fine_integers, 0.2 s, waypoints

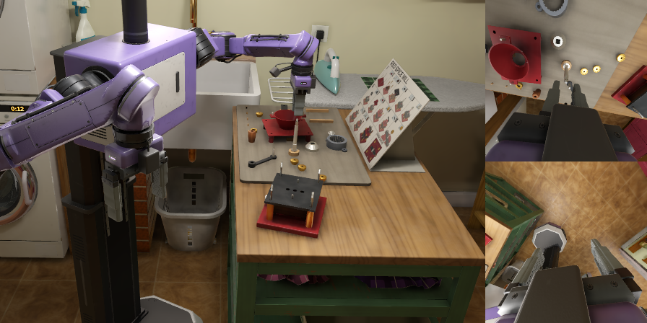R 351 -413 309, 0 0 -100, -21 -98 0, 94. L 335 448 174, 0 0 -100, 53 -85 0, 26. Base. Camera 873 -1079 851, -38 79 -48, 89 45 4
35061,-41313,30913,-31245,3244,-33,9400,33463,44798,17390,30195,8570,29,2606,0,0,0

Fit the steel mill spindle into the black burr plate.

35163,-41357,30899,-31246,3252,-27,9400,33481,44893,17073,30257,8599,-33,2606,0,0,-3
